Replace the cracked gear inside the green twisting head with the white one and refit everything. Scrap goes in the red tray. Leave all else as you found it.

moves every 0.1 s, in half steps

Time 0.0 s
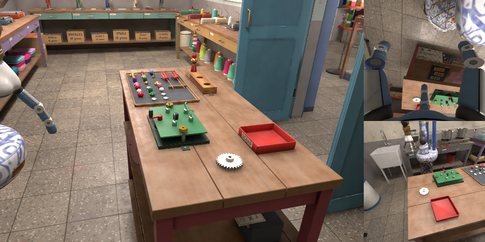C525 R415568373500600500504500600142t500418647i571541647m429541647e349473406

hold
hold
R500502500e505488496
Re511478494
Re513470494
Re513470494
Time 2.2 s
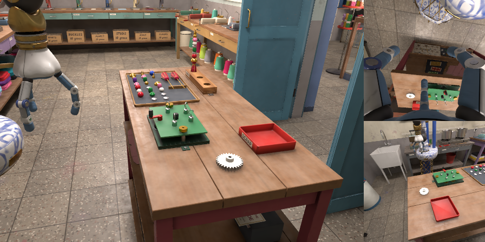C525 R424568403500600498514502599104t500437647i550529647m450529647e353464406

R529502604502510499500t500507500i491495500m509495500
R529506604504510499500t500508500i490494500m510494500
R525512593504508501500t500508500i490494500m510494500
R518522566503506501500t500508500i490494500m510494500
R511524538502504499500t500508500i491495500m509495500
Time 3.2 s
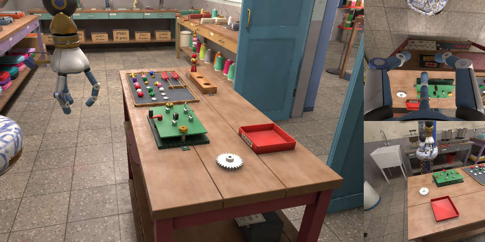C525 R431572427500600500521500598047t500462646i524514645m476514645e366466407

Rt500504501i503502501m496502501 B502500501
Rt500501501 B507500505
B514500510
B521501514
B527501518
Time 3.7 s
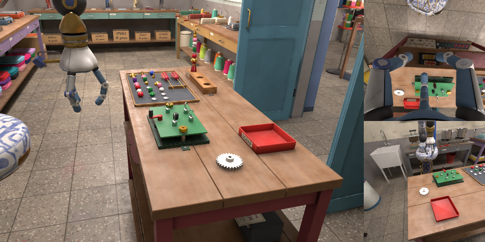C525 R437572430500600500518500598055t500464647i530518646m469518646e371466407

B532501522
B537501526
B541501529
B544502530
B546502531
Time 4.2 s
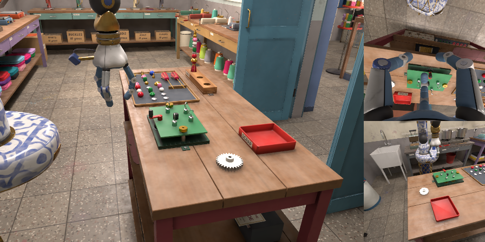C525 R456572441500600500508500600055t500464647i530518646m469518646e391466412

B546502532
B545502532
B544502530
B542502528
B538501526
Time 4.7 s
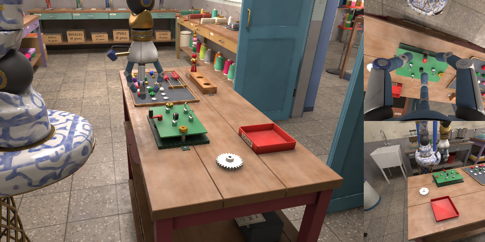C525 R475572456500600500496500600055t500464647i530518646m469518646e415466419

B533501523
B528501520
B522501515
B515500511
B508500506
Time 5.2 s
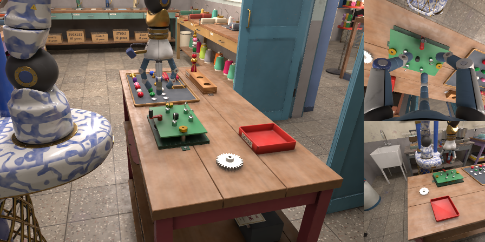C525 R484572464500600500490500600055t500464647i530518646m469518646e428466425

hold
hold
hold
hold
hold
R499516496t500505500i496497500m504498500
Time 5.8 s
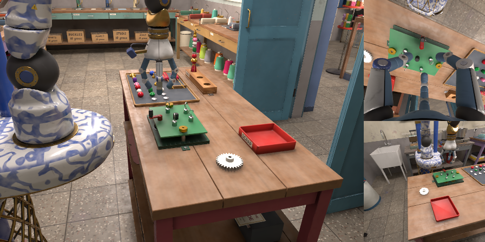C525 R484572464500600500490500600055t500464647i530518646m469518646e428466425

R500532494
R502544493500502500500t500505500i496497500m504498500
R500550494t500505500i496498500m504498500
R499552492t500505500i496498500m504498500
R500550494t500505500i496498500m504498500
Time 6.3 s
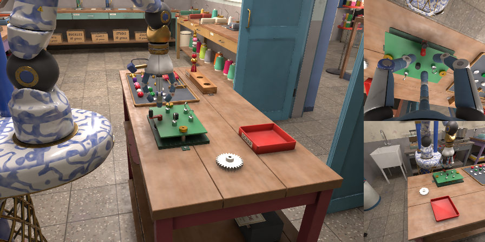C525 R484584463500600500491500600041t500472647i525514646m475515646e436467426

R499546496t500505500i496498500m504498500
R499542498t500505500i496498500m504497500
R499536498t500505500i496498500m504497500
R500526500t500505500i496498500m504497500
R500516500t500505500i496498500m504498500
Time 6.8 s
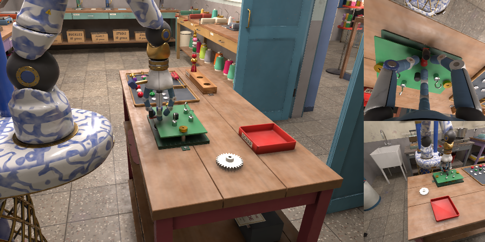C525 R484595462500600500491500600027t500480647i519511647m480511647e443470428

R500510500t500505500i496497500m504498500
Rt500505500i496497500m504498500
R500500500t500505500i496497500m504498500
Rt500505500i496498500m504498500
Rt500500499i499500500m504497500
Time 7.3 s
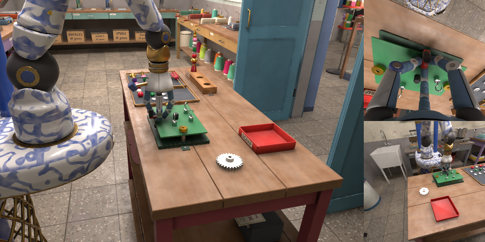C525 R484596462500600500491500600015t500487647i514508647m485509647e444471429

Rt500505497i493496496m506496496
Rt500515492i482489489m517490489
R500498500t500519490i479487486m520488486
R500494500i481488487
R500490500t500518490i481487487m519487487
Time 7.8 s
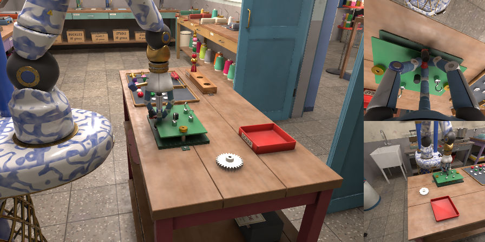C525 R484597462500600500491500600010t500488646i511507646m488508645e444471429

R500488500t500521488i478486484m522485484
R500490500t500522487i477485483m523484483
R500492500t500522486i477485482m523484482
R500490500t500523486
R500488500i476484481m524483481
